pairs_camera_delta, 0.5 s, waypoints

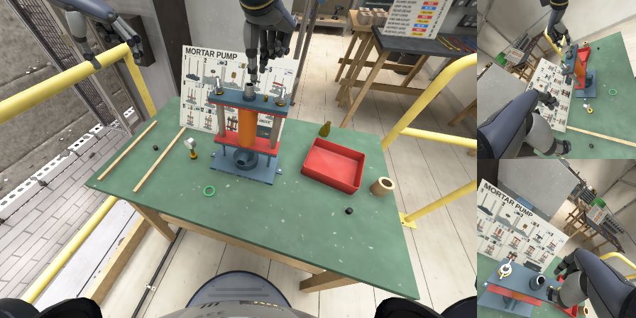R 43 -191 387, 0 65 76, 46 -68 57, 16, tips 15 25 124, 15 69 125, 7 44 74, -10 41 66, -22 39 60. L -279 -226 409, 0 64 77, -94 26 -22, 70, tips 15 -4 125, 24 -89 125, 7 -89 125, -10 -40 66, -21 -39 59. Base. Camera 1263, 0 -64 -77

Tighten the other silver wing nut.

R: position x=-90 y=-18 z=+23 rotation rx=+0.1 ry=-22.2 rz=-26.3 grip=-1 thumb thumb_x=+1 thumb_y=-1 thumb_z=+0 index index_x=+0 index_y=-1 index_z=+0 middle middle_x=+0 middle_y=+0 middle_z=+0 ring ring_x=+0 ring_y=+0 ring_z=+0 little little_x=+0 little_y=+0 little_z=-1 | L: position x=+0 y=+0 z=+0 grip=+1 thumb thumb_x=+0 thumb_y=+0 thumb_z=+0 index index_x=+0 index_y=-1 index_z=+0 middle middle_x=+0 middle_y=-1 middle_z=+0 ring ring_x=+0 ring_y=+0 ring_z=+0 little little_x=+0 little_y=-1 little_z=-1 | base forward=+0 left=+0 turn_left=+0.0
